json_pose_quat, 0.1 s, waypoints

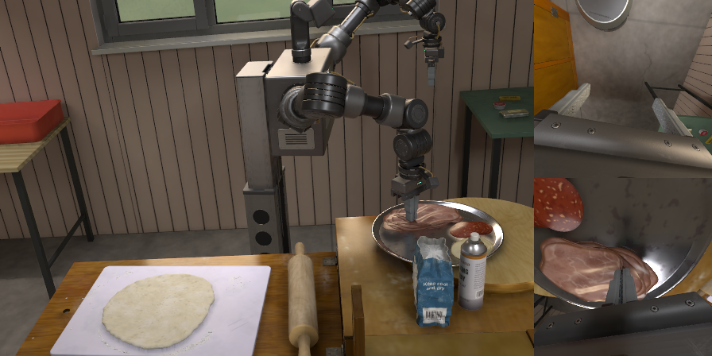R 403 -495 167, 0 0 -100, -66 -75 0, 2. L 478 296 308, 0 0 -100, 0 100 0, 110. Base. Camera 378 -1934 978, -22 88 -43, 98 20 -9
{"right": {"position": [0.403, -0.495, 0.167], "rotation": [0.001, -0.936, 0.352, 0.000], "gripper": 0.002}, "left": {"position": [0.478, 0.296, 0.308], "rotation": [0.000, 0.000, -1.000, 0.000], "gripper": 0.110}, "base": [0.000, 0.000, 0.000]}

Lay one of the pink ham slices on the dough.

{"right": {"position": [0.407, -0.491, 0.193], "rotation": [0.001, -0.937, 0.350, 0.000], "gripper": 0.000}, "left": {"position": [0.479, 0.296, 0.309]}, "base": [0.000, 0.000, 0.001]}
